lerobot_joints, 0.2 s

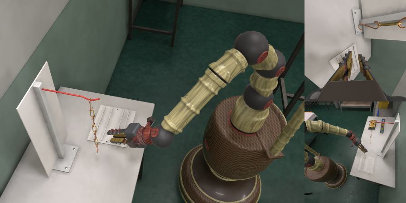R joints -23 11 28 95 -72 48 23, 696 66 112, 57 -52 -63, 52 -36 77, 21. Torso joints 25. Base. Camera 737 744 1138, -18 -62 -76, -98 20 6
{"j1.pos": -22.5, "j2.pos": 11.2, "j3.pos": 27.6, "j4.pos": 94.6, "j5.pos": -71.8, "j6.pos": 47.7, "j7.pos": 22.5, "grip.pos": 16, "t1.pos": 25.3, "forward.pos": 0.0, "left.pos": 0.0, "turn_left.pos": 0.0}

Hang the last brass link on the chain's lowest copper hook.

{"j1.pos": -20.8, "j2.pos": 11.1, "j3.pos": 27.2, "j4.pos": 93.8, "j5.pos": -65.9, "j6.pos": 46.7, "j7.pos": 26.3, "grip.pos": 16, "t1.pos": 25.3, "forward.pos": 0.0, "left.pos": 0.0, "turn_left.pos": 0.0}
